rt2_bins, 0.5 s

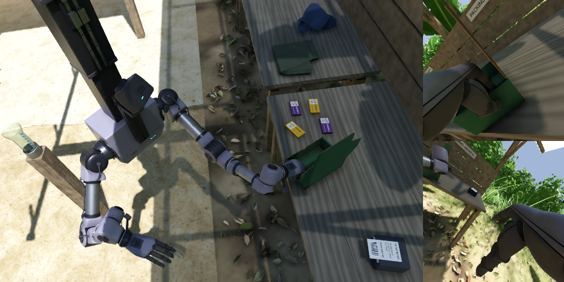R 520 -284 175, 39 18 -91, 82 38 42, 96, tips 15 -12 123, 26 105 124, 5 106 125, -16 106 122, -40 102 103. L 728 390 60, 12 32 -94, -34 -88 -34, 9, tips 15 -31 124, 21 -55 126, 5 -54 125, -11 -53 122, -30 -57 109. Base. Camera 987 -307 1346, -46 37 -81, 73 67 -11

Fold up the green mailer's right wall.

0 128 128 128 128 128 128 0 128 128 128 128 128 128 128 128 128 128 128 128 128 128 128 128 128 128 128 128 129 178 128 136 128 129 118 128 128 116 128 127 117 128 126 121 128 128 128 128
